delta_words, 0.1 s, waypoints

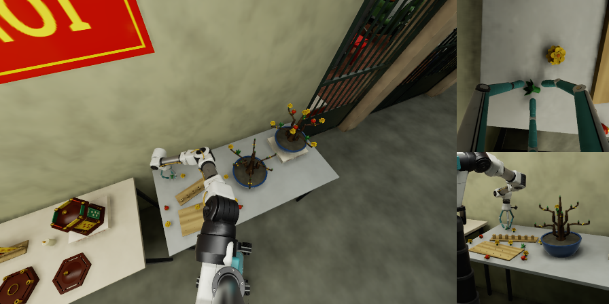R -453 1230 538, 1 100 -8, 9 -8 -99, 44, tips 0 -29 199, 25 14 199, -25 14 199. Base. Head -83 58. Camera 1254, 0 85 53, 100 0 0

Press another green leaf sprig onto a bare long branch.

R right 1 down 5 tipaway 0 close 3t500500500i500500500m500500500 E500500
